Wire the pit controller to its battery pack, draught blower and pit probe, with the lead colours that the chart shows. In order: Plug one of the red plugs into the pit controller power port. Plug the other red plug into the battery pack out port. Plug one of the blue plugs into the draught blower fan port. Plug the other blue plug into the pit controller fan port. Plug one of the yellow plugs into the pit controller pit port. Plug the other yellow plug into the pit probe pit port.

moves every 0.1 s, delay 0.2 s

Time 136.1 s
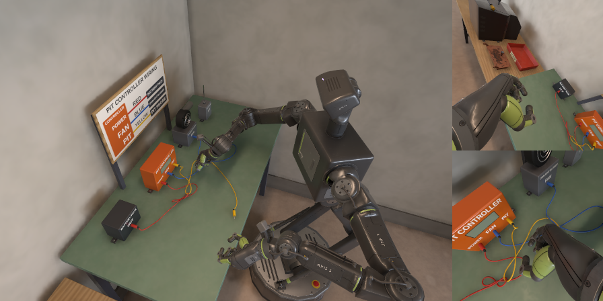C545 R468767484447574459484539591012t517527607i517566608m506543574r490540566l479539560e534734545 L503724362443549566563474573012t517472606i517434608m506456574r490460566l478461559e614697316

R520499485505482503500e503496507
R520499484504482503500e502495507
R520499485504482503500
R520499485505482503500
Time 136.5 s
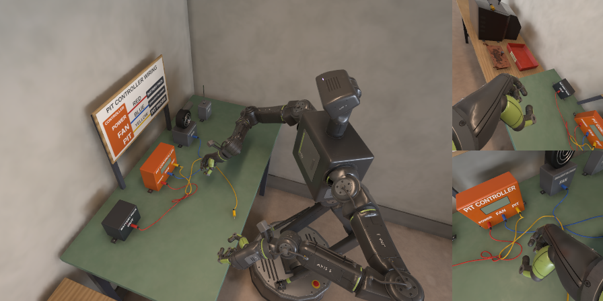C545 R476767477456575451457531585012t517527607i517566608m506543574r490540566l479539560e536733548 L503724362443549566563474573012t517472606i517434608m506456574r490460566l478461559e614697316

R520499485505482504500
R520499485504482504500
R520499485504481503500
R520499484504481503500
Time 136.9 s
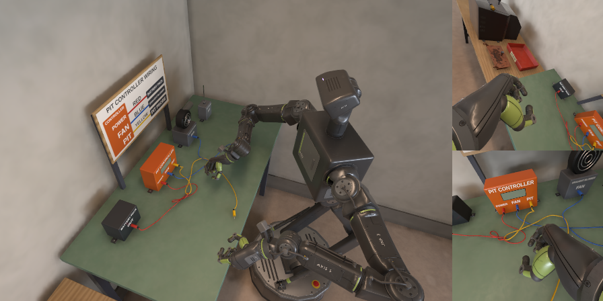C545 R485767469466577446434522572012t517527607i517566608m506543574r490540566l479539560e537733550 L503724362443549566563474573012t517472606i517434608m506456574r490460566l478461559e614697316

R520499484504482503500e498496501
R520499484505482504500e497495500
R520498485505482504500
R520498484504482503500
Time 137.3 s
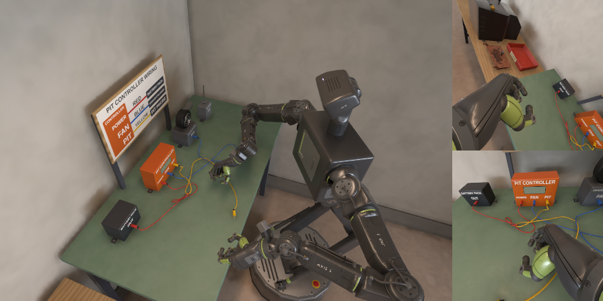C545 R494767462479579443415514551012t517527607i517566608m506543574r490540566l479539560e538732551 L503724362443549566563474573012t517472606i517434608m506456574r490460566l478461559e614697316

R520499484504482503500
R520498484504482503500
R519499484505482503500
R519501484504483504500
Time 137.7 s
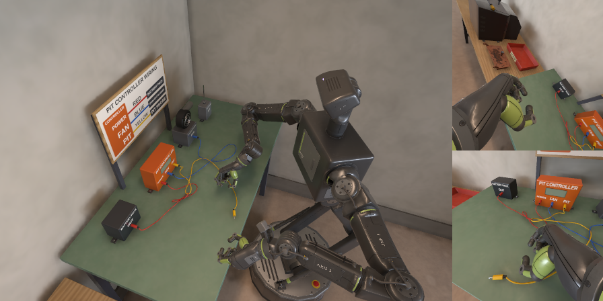C545 R503767454490583445404506527012t517527607i517566608m506543574r490540566l479539560e537731550 L503724362443549566563474573012t517472606i517434608m506456574r490460566l478461559e614697316

R516510484503486503500e495503492
R511518484502491501500
R506519488501495501500
R502515493
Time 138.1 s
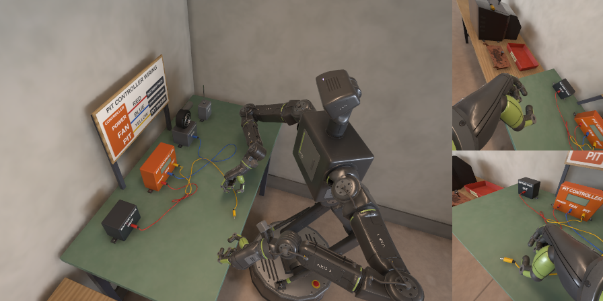C545 R511769447499586449400501502012t517527607i517566608m506543574r490540566l479539560e534731547 L503724362443549566563474573012t517472606i517434608m506456574r490460566l478461559e614697316

R501508498
hold
hold
hold
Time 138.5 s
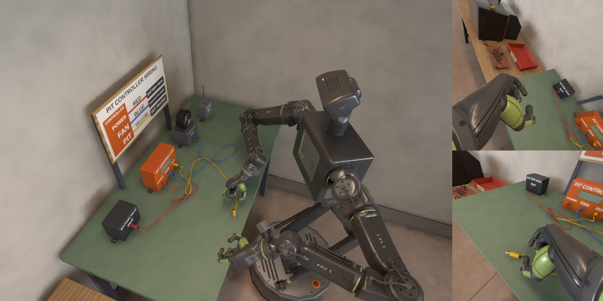C545 R512776443501587450400500498012t517527607i517566608m506543574r490540566l479539560e534735544 L503724362443549566563474573012t517472606i517434608m506456574r490460566l478461559e614697316

hold
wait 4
R501508495500499500500
R500518488500498500500
R501522486
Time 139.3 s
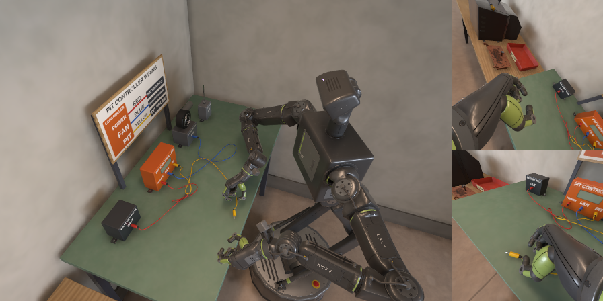C545 R512776443501587450400500498012t517527607i517566608m506543574r490540566l479539560e535735544 L503724362443549566563474573012t517472606i517434608m506456574r490460566l478461559e614697316

R501520488499499500500e500509489
R501516492499499500500
R500512495
R501511497
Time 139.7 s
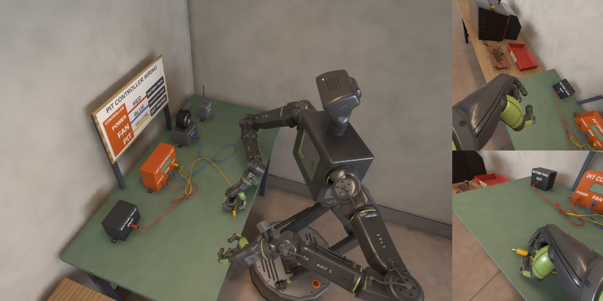C545 R512786437502587450400500495012t517527607i517566608m506543574r490540566l479539560e535740539 L503724362443549566563474573012t517472606i517434608m506456574r490460566l478461559e614697316

R501509498
R501505499
hold
hold
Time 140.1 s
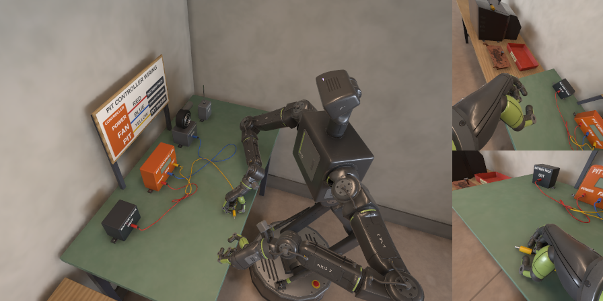C545 R512791435503586450400500495012t517527606i517566608m506543574r490540566l479539560e536743537 L503724362443549566563474573012t517472606i517434608m506456574r490460566l478461559e614697316

Rm500501501
hold
hold
hold
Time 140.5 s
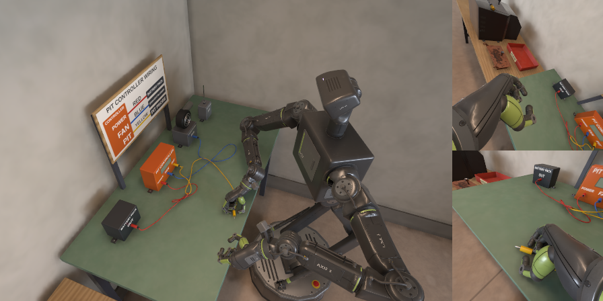C545 R512791435503586450400500495012t517528606i517566608m506543574r490540566l479539560e536743537 L503724362443549566563474573012t517472606i517434608m506456574r490460566l478461559e614697316

hold
hold
Rt500505500i500495500
hold
Ri501495500
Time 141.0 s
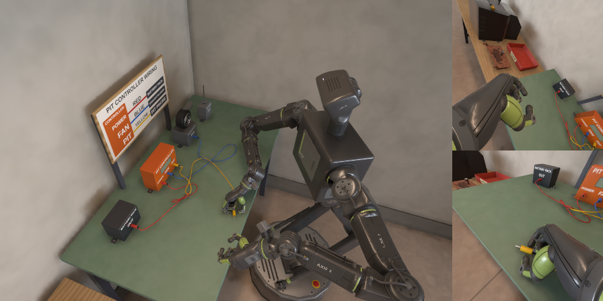C545 R512791435503586450400500495012t517528606i517566608m506544574r490540566l479539560e536743537 L503724362443549566563474573012t517472606i517434608m506456574r490460566l478461559e614697316

Ri501495500
Rt500501500i501495500
Rt500502500i500495500
Ri499500500
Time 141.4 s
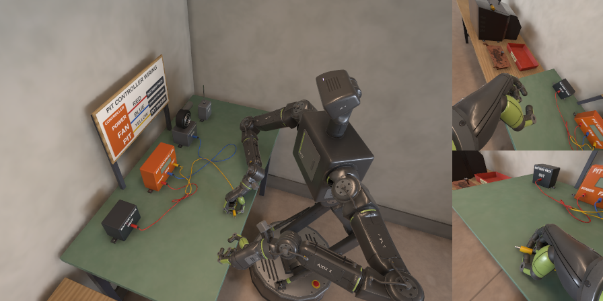C545 R512791435502586450400500495004t518532606i518559608m506544575r490540566l479539560e536743537 L503724362443549566563474573012t517472606i517434608m506456574r490460566l478461559e614697316

Rt500501499i500498499m500500499r500500499l500500499
Rt500503498i501496498m500500497r500500497l500500498
Rl501500497
Rt500504498i501495498m500500497r500500497
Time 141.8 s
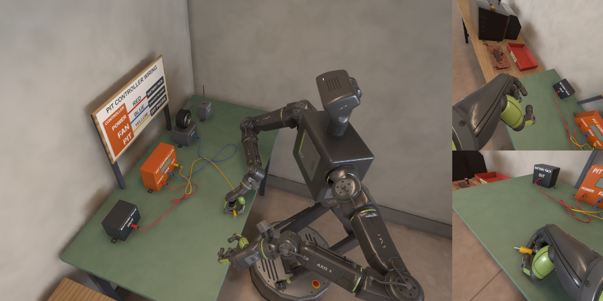C545 R512791435502587450400500495003t518533606i518558608m506544574r490540566l479539559e536743537 L503724362443549566563474573012t517472606i517434608m506456574r490460566l478461559e614697316

Rt500503499i500496499m500500497r500500497l501501497
Rt500501500i500497499m500500497r500500497
Rm500500497r500501498l500501498
Rt500502499
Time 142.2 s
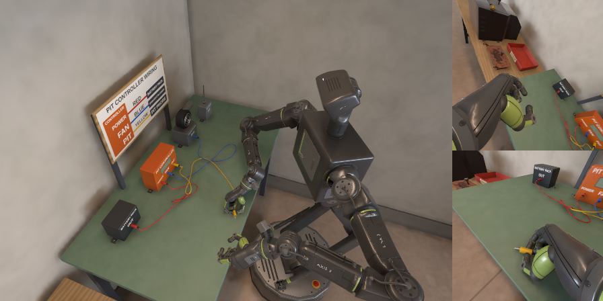C545 R512791435502586450400500495002t518534606i518557608m507544570r490540562l479539555e536743537 L503724362443549566563474573012t517472606i517434608m506456574r490460566l478461559e614697316

Rr500501499
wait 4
R501498501
R501496501t500503498i501496498m500500499r499501499
R500493501t500502499i501497499
R500490501
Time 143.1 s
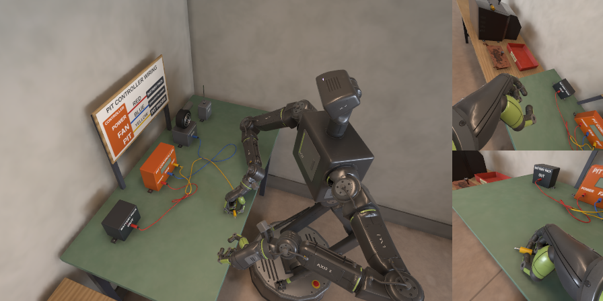C545 R512791435502587450400500495002t518534606i518557608m507544567r490541560l479540554e536743537 L503724362443549566563474573012t517472606i517434608m506456574r490460566l478461559e614697316

R501486501m500500501r500500501
R501483501i500497498
R501481501
R501482501e492491500
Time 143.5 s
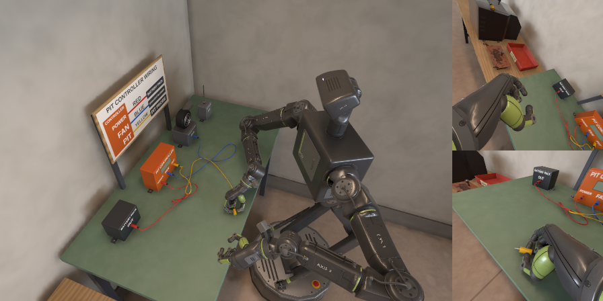C545 R512787435502586450400500495002t518534606i519557609m507544567r490542560l479540554e535742537 L503724362443549566563474573012t517472606i517434608m506456574r490460566l478461559e614697316

R501487501
R501494501
hold
hold
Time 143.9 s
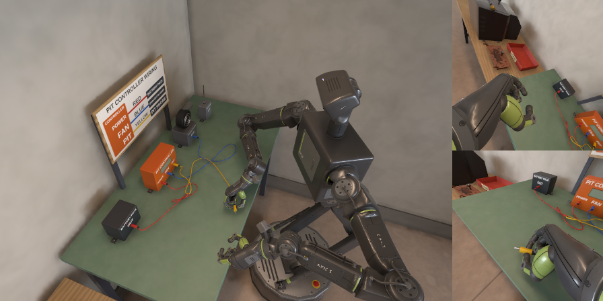C545 R512780435502586450400500495002t518534606i518557608m507544568r490541560l479540554e532739537 L503724362443549566563474573012t517472606i517434608m506456574r490460566l478461559e614697316

hold
hold
B504498500
B514493500
B524487500
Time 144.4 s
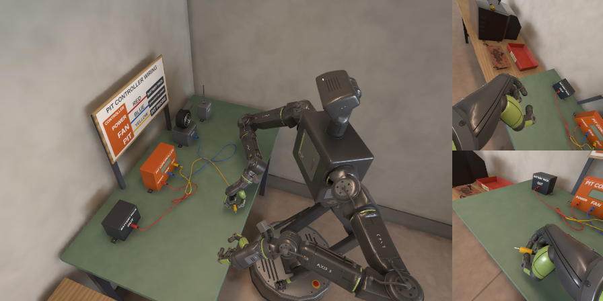C545 R512779435502586450400500495002t518534606i518557608m507544568r490541560l479540554e532739537 L503724362443549566563474573012t517472606i517434608m506456574r490460566l478461559e614697316

B526486499
B518490499
hold
hold
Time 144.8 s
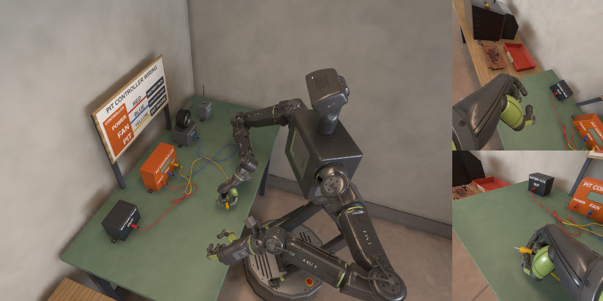C545 R501780439503586450400500496002t518534606i518557608m507544568r490541560l479540554e523738540 L491724366443549566563474573012t517472606i517434608m506456574r490460566l478461559e605697319

hold
hold
hold
hold
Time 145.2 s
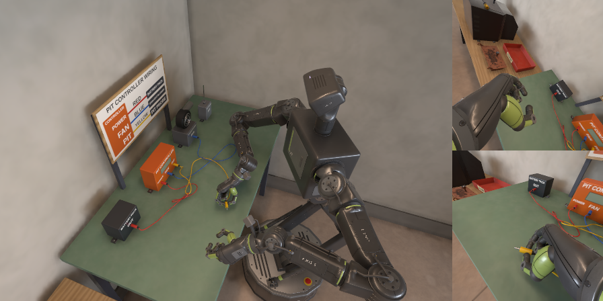C545 R503779438502586450400500495002t518534606i518557608m507544568r490541560l479540554e522739541 L494723365443548566563475573012t517472606i517434608m506456574r490460566l478461559e604696320

hold
hold
hold
hold
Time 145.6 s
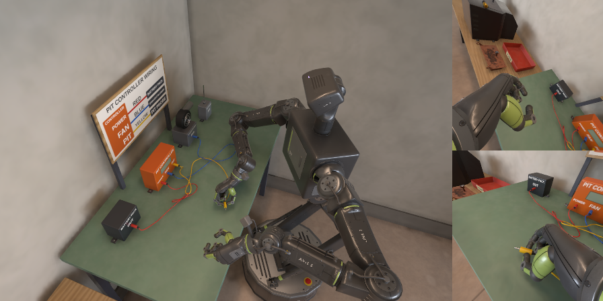C545 R501780439502586450400500496002t518534606i518557608m507544568r490541560l479540554e522739541 L491724366443549566563474573012t517472606i517434608m506456574r490460566l478461559e603697320

R500499501
hold
B498496500
B491486501
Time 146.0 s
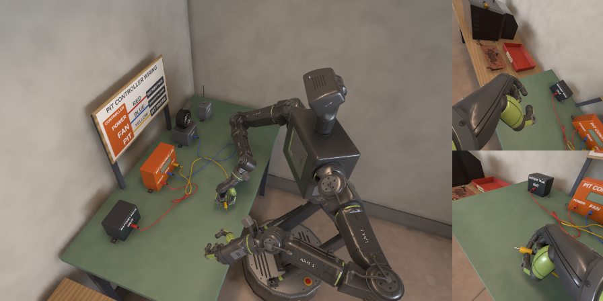C545 R501779439502586450400500495002t518534606i518557608m507544568r490541560l479540554e522739541 L492724366443549566563474573012t517472606i517434608m506456574r490460566l478461559e603697320

B484475502
B482471503
B485476502
R500500500
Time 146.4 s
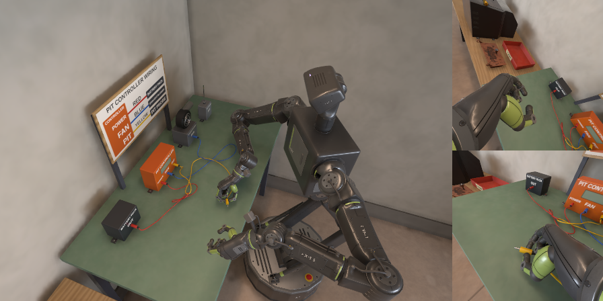C545 R505780446503587450400500495002t518534606i518557608m507544568r490541560l479540554e524738547 L495724373443548566563474573012t517472606i517434608m506456574r490460566l478461559e606697326

hold
hold
hold
hold
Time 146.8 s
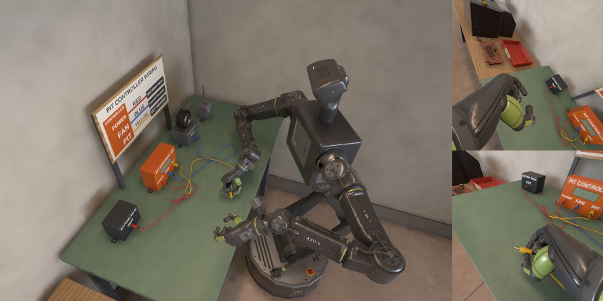C545 R508779453502586449400500495002t518534606i518557608m507544568r490541560l479540554e527739553 L499723380443549566563475574012t517472606i517434608m506456574r490460566l478461559e610697333

hold
hold
hold
hold
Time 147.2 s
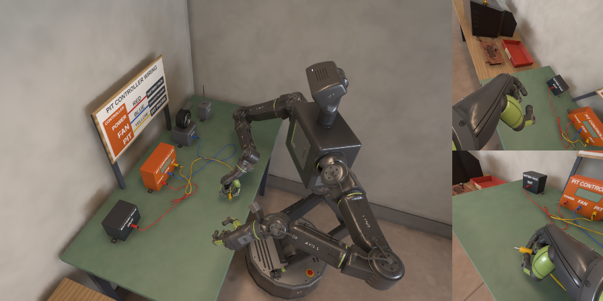C545 R507780451503586450400500495002t518534606i518557608m507544568r490541560l479540554e526738553 L498724378443549566563474573012t517472606i517434608m506456574r490460566l478461559e609697332

hold
hold
hold
R497496514500503500500i501496498l500500501
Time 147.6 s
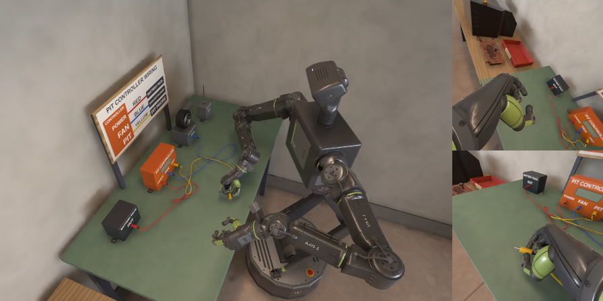C545 R507780451503586450400500495002t518534606i518557608m507544568r490541560l479540554e526739553 L498724377443549566563474573012t517472606i517434608m506456574r490460566l478461559e610697333

R492494526499505500500t500505498i501494497r500500499l500501500
R487492536499507499500t500507496i501492495m500500498r500501498l500501499
R484491542499509499500m500500497r500501497l500501498e512481533
R483490547499510499500t501508496i502492496l500501498
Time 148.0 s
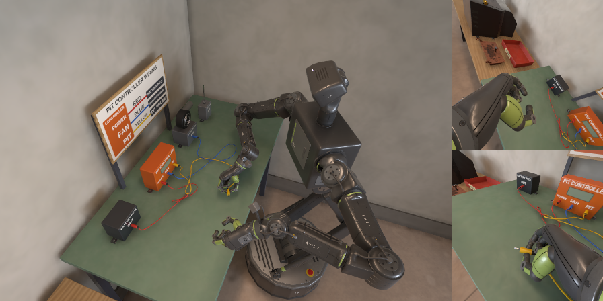C545 R504778458500586449400500500002t517534606i518557608m507544568r490541560l478541554e528737558 L498724378443549566563474573012t517472606i517434608m506456574r490460566l478461559e610697333

R483489549500510499500m500501498r500501498l500501498
R483489550500511499500m500501498r500501498
R484490550499512499500
R487491551499513499500e524474528
